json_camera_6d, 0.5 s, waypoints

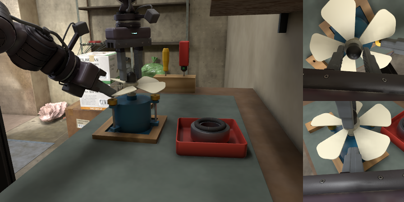R -103 -22 598, 56 36 75, 75 17 -64, 0. L -55 -70 643, 3 96 29, -77 20 -60, 38. Base. Camera 1131, -3 -96 -29
{"right": {"position": [-0.103, -0.022, 0.598], "rotation": [0.359, -0.917, 0.173, 0.748, 0.171, -0.642], "gripper": 0.000}, "left": {"position": [-0.055, -0.070, 0.643], "rotation": [0.636, 0.207, -0.743, -0.771, 0.202, -0.604], "gripper": 0.038}, "base": [0.000, 0.000, 0.000]}

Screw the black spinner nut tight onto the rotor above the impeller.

{"right": {"position": [-0.103, -0.022, 0.598], "rotation": [0.359, -0.917, 0.173, 0.748, 0.172, -0.641], "gripper": 0.000}, "left": {"position": [-0.055, -0.070, 0.643], "rotation": [0.789, 0.157, -0.594, -0.614, 0.239, -0.752], "gripper": 0.000}, "base": [0.000, 0.000, 0.000]}
